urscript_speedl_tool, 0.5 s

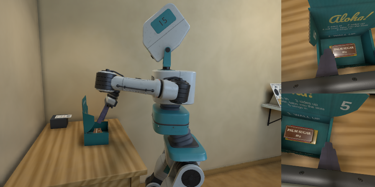R -266 372 1147, -37 93 -9, -24 0 97, 0. L -245 331 973, -44 89 -7, -24 -5 97, 0. Base. Camera 468, 0 16 99, 100 -2 0

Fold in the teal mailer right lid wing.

speedl(in_tool([0.115, 0.123, -0.038, 0.18, -0.12, 0.08]), a=5) # right
rq_move(255) # right
speedl(in_tool([-0.043, -0.084, 0.064, -0.27, 0.16, -0.10]), a=5) # left
rq_move(255) # left
set_base([0.000, 0.000, 0.000])
